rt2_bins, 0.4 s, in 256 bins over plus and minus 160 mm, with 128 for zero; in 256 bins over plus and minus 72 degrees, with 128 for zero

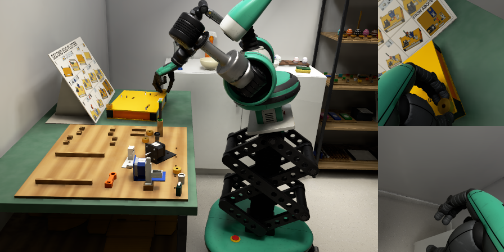R 475 -419 1052, 0 0 -100, 98 -20 0, 40, tips 15 19 125, 23 74 126, 6 74 125, -10 40 66, -22 39 60. L 465 0 911, 0 0 -100, -99 -16 0, 18, tips 16 -29 124, 24 -63 124, 6 -62 124, -10 -41 57, -22 -41 51. Base. Camera 63 1509 1378, 17 -91 -38, -98 -20 3

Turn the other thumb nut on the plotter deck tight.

0 128 128 128 128 128 128 149 128 128 128 128 128 128 128 128 128 128 128 128 128 128 128 128 127 128 128 128 50 250 128 125 127 128 129 128 128 129 128 128 127 127 128 128 128 128 128 128
